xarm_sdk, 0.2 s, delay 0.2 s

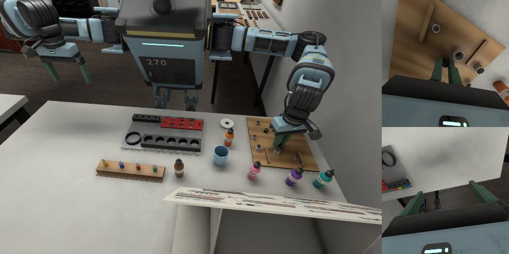R 380 -295 189, 0 0 -100, 0 -100 0, 110. L 463 478 24, 0 0 -100, 25 -97 0, 15. Base. Camera 925 183 543, -70 -5 -71, -10 100 2
right.set_servo_cartesian([380.1, -294.6, 189.3, -179.8, -0.1, 0.0])
right.set_gripper_position(850)
left.set_servo_cartesian([462.6, 478.0, 24.4, -179.8, -0.1, 14.5])
left.set_gripper_position(116)
base.move(0.0, 0.0, 0.0)

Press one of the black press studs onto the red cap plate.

left.set_servo_cartesian([454.3, 454.9, 50.3, -179.8, -0.6, 17.0])
left.set_gripper_position(3)
